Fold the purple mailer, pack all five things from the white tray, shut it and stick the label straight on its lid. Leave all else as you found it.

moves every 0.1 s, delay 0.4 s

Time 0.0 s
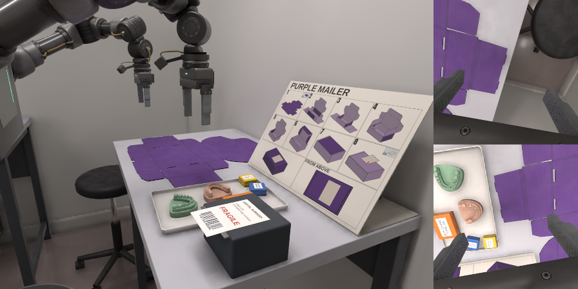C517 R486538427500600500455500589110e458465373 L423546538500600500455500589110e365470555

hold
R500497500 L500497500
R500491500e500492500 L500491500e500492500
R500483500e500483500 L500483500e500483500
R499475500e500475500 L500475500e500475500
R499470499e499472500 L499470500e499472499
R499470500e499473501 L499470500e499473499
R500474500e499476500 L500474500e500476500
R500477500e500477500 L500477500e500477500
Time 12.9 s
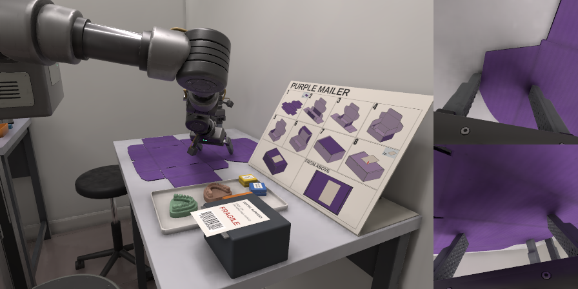C517 R499580492525571566406500535110e494502390 L498582536502600495542495409067e437491530

L503496493495500498500
L504494492
L504492491494500498500
L505490490494500498500
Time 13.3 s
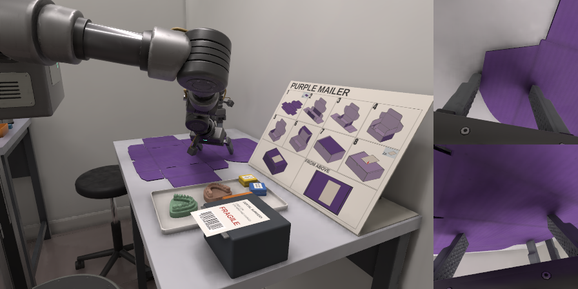C517 R499580491525571566407500536110e494502390 L498581535503600494542494409067e437490530

L505489489492500498500
R499513501 L505489488492501497500
L506487486491501497500
L508486484490501496500
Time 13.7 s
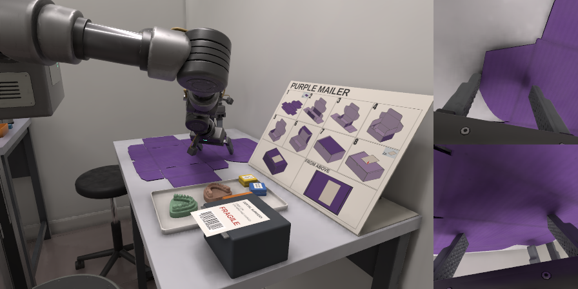C517 R499580491525571566407500536110e494502390 L498578535505599491542490410067e436488534

L509486481489500497500
L510488481490500496500
L510488483491499496500
L510490483491499496500
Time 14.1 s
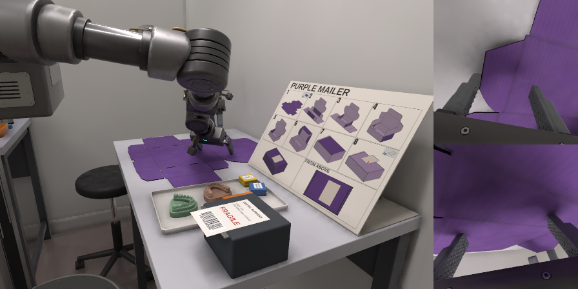C517 R499580491525571566407500536110e494502390 L499572533508598484541482411067e434484538

L509495484491500497500
R499513501 L508497488492500497500
R499513501 L506492493492500496500
R499513500 L503485499490500496468
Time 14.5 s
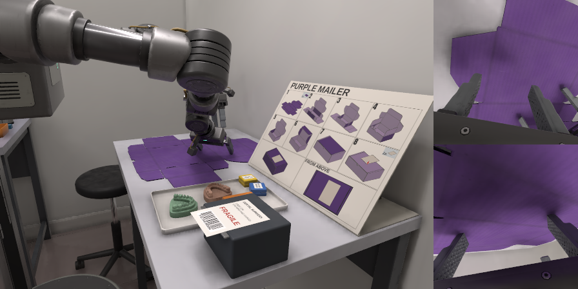C517 R499580491525571566407500536110e494502390 L502567525513595472540470413065e433483541

L495487515488500495500
L488495530486500494500
L484506540486500493500
L483512541485500493500
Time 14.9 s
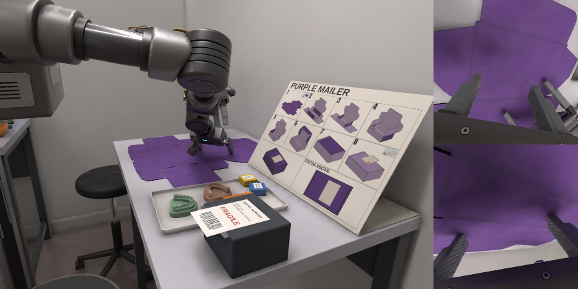C517 R499580491525571566407500536110e494502390 L505564520518591463538459417065e431483544

L484520538485500494500
L486522534486500494500
L491517522491500496500
L496509511
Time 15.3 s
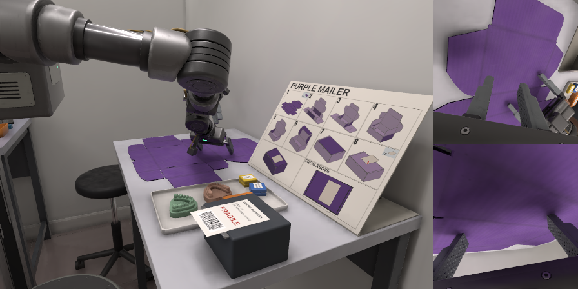C517 R499580491525571566407500536110e494502390 L500562531524582448534442426033e422486557

hold
hold
hold
hold
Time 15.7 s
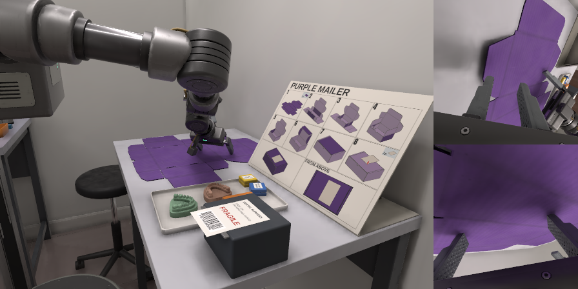C517 R499580491525571566407500536110e494502390 L495568542530571436530429436033e415495565

L504504498506500503532
L506506495512501506500
L507508493517501508500
L505510495518500509500
